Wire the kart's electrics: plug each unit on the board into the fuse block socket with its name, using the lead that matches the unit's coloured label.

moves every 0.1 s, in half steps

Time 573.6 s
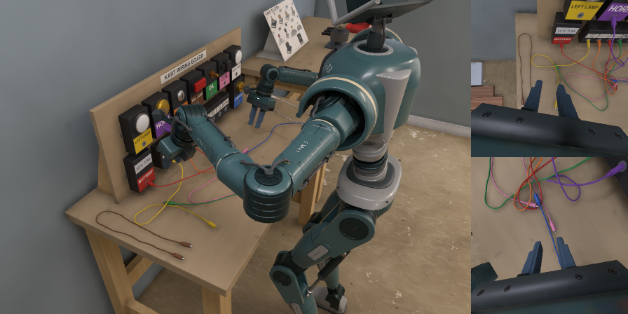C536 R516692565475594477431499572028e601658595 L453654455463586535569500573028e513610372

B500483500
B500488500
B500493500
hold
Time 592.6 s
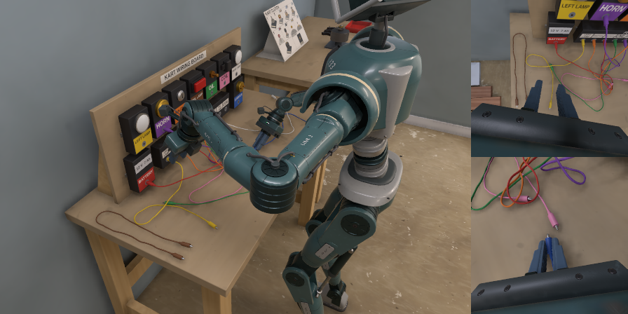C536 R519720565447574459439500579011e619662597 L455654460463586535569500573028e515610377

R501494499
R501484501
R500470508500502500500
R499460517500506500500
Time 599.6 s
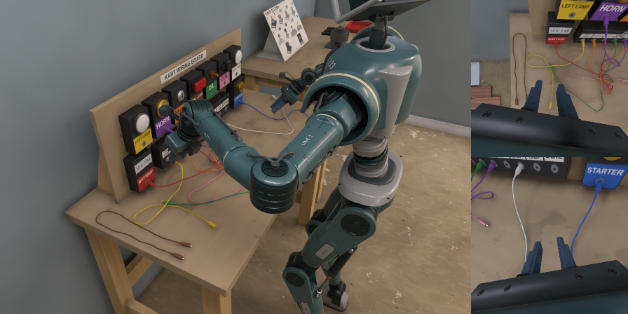C536 R541702613433574495492500600028e646631608 L455654460463586535569500573028e515610377

R589504405500456500500
R577506419500462500500
R564506431500468500500
R557506438500470500500
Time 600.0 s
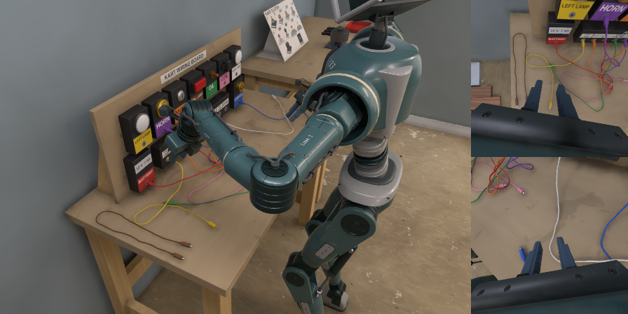C536 R557703596437574477466500594028e648612612 L455654460463586535569500573028e515610377

R554512438500470500500
R553520439500472500500
R537528452500478500500
R519534468500486500500
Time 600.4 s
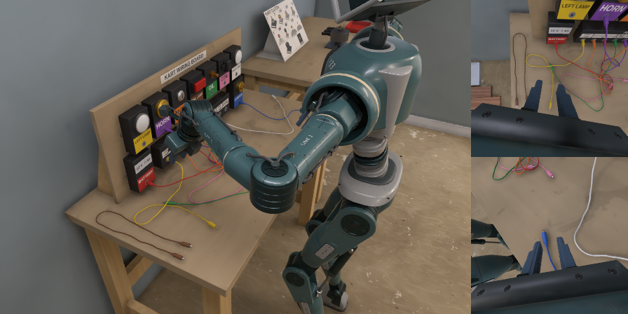C536 R567706584443575466449500586028e647610612 L455654460463586535569500573028e515610377

R505530482
R499522493
hold
R499504501
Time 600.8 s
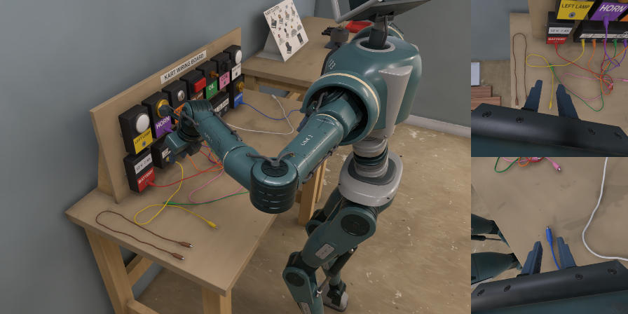C536 R568711581444575464446500584028e649616610 L455654460463586535569500573028e515610377

hold
hold
R497504497
R492510494
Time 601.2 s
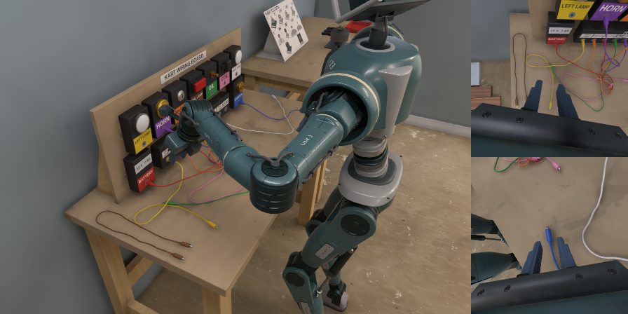C536 R567712581444575464446500584028e649617610 L455654460463586535569500573028e515610377

R485518490501498501500
R481520488
R482522487
R485520490
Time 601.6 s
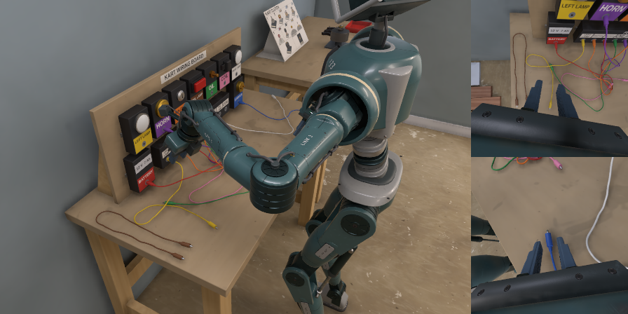C536 R564716579444574464446499584028e650625608 L455654460463586535569500573028e515610377

R486518491
R486516491
R490512493
R493508496
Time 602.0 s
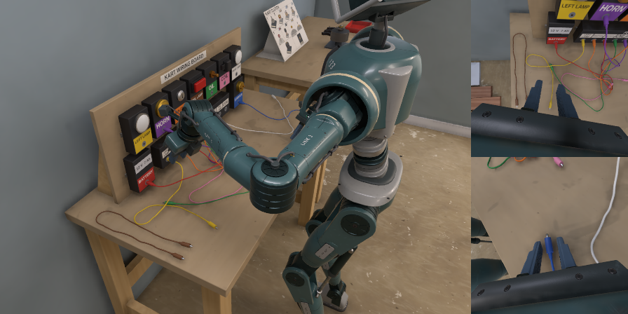C536 R561719577444574464446499584028e649631607 L455654460463586535569500573028e515610377

hold
R500502500
R500502500500500500472
hold
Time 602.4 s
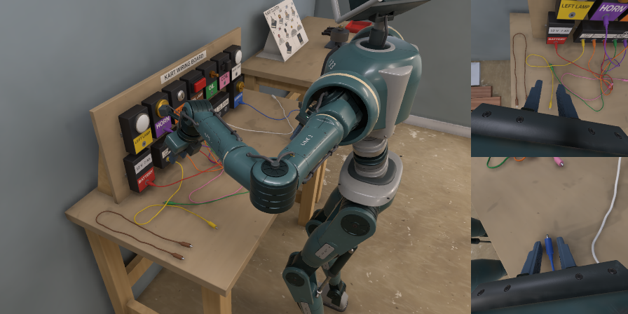C536 R561719577444574464446500584025e649632607 L455654460463586535569500573028e515610377

hold
hold
hold
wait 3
R500494500
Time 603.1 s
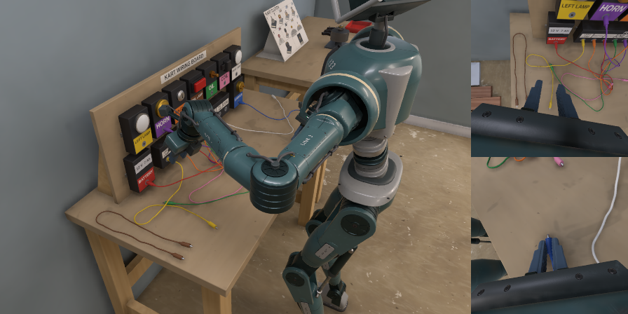C536 R561719577444574464446500584011e649632607 L455654460463586535569500573028e515610377

R497484500
R493466501
R483452505500504500500
R460444510500508500500
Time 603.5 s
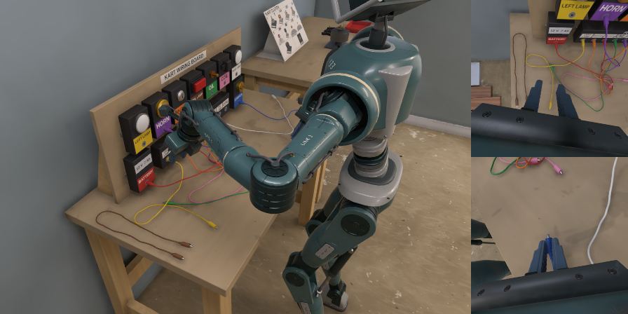C536 R559713577443575465447499585011e648627609 L455654460463586535569500573028e515610377

R434442515500514500500
R409446520500520500500
R393452524500526500500
R382460521499534501500e448590483
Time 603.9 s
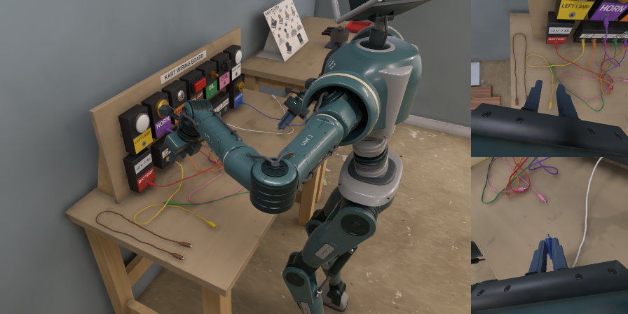C536 R542702581439575472458500591011e644635608 L455654460463586535569500573028e515610377

R378468513499540501500
R377480501500550500500
R377490492500558500500
R376494488499562501500
